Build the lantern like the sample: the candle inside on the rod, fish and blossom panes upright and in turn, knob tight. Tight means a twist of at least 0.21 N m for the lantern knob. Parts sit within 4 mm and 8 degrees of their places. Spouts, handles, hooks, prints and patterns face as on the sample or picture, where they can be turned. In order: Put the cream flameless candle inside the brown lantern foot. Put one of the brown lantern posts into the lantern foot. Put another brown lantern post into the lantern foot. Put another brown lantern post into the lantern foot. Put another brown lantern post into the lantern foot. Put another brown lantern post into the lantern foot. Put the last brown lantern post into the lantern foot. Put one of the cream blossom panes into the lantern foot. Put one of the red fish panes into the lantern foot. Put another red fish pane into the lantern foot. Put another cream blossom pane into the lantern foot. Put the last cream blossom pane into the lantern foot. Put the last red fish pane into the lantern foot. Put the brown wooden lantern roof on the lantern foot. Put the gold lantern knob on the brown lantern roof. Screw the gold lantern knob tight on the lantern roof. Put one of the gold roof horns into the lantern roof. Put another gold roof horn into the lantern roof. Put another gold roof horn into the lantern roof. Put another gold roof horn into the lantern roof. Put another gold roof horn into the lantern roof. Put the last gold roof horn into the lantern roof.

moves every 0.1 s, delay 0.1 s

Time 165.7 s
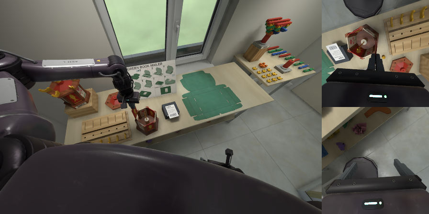C559 R575678263507594533597500478110e551595163 L459647337500600499400500506002e398552306

hold
hold
L501509499
L501520499
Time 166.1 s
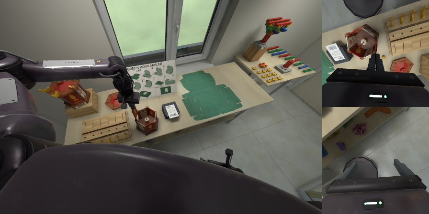C559 R575678263507594533597500478110e551595163 L459648337500600499400500506002e398553306

L500530498
L500536499
L500539499e510513507
L500537499
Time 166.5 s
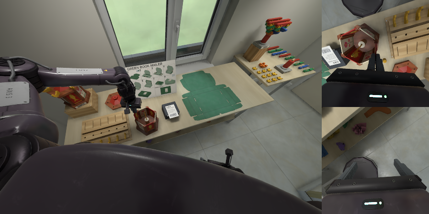C559 R575677263507594533597500478110e551595163 L459663337500600499400500506002e400558308

L500529498
L500521498
L500515499
L501510499
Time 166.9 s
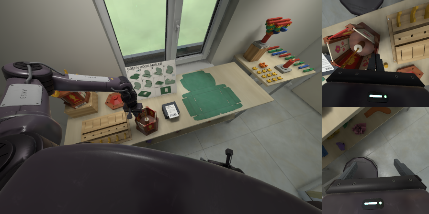C559 R575677263507594533597500478110e551594163 L459675336500600499400500506002e404563310

L500505499
hold
hold
L500499499
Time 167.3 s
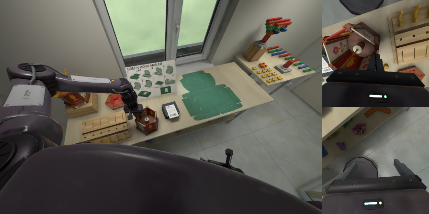C559 R575677263507594533597500478110e551594163 L459677337500600499400500506002e405565311

hold
hold
hold
L501499499500500500524
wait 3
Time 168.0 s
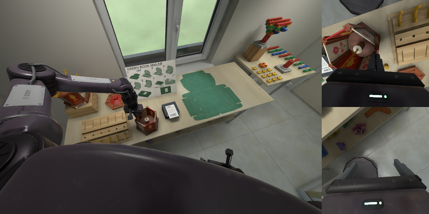C559 R575677263507594533597500478110e551594163 L459677336500600499400500506002e405565310

hold
hold
hold
hold
L500490499
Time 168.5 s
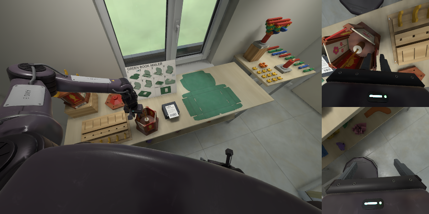C559 R575677263507594533597500478110e551594163 L459677336500600499400500506026e405565310

L500479500
L500467500
L500460499
L500457498
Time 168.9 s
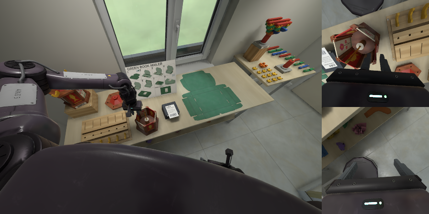C559 R575677263507594533597500478110e551594163 L459666337500600499400500506026e402561309

L500459499e493481496
L500468499
L500478499
L501489499
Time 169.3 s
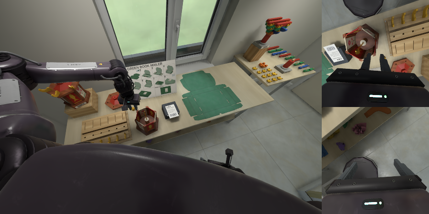C559 R575677263507594533597500478110e551594163 L459651337500600499400500506026e398554307

L501496499
hold
hold
R500502499 L500502499
R500509499e500509501 L500508499e500509500
